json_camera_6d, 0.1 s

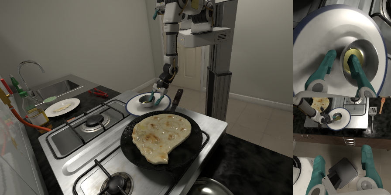R 91 -537 950, -18 97 -17, -89 -9 45, 72. L 39 21 779, -45 88 14, -76 -46 45, 24. Camera 534, -15 -87 -47
{"right": {"position": [0.091, -0.537, 0.950], "rotation": [-0.418, -0.232, -0.878, -0.890, -0.089, 0.447], "gripper": 0.072}, "left": {"position": [0.039, 0.021, 0.779], "rotation": [-0.465, -0.093, -0.880, -0.764, -0.460, 0.452], "gripper": 0.024}}

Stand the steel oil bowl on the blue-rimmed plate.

{"right": {"position": [0.091, -0.537, 0.950], "rotation": [-0.418, -0.233, -0.878, -0.890, -0.090, 0.447], "gripper": 0.072}, "left": {"position": [0.044, 0.013, 0.777], "rotation": [-0.465, -0.093, -0.880, -0.764, -0.460, 0.452], "gripper": 0.024}}
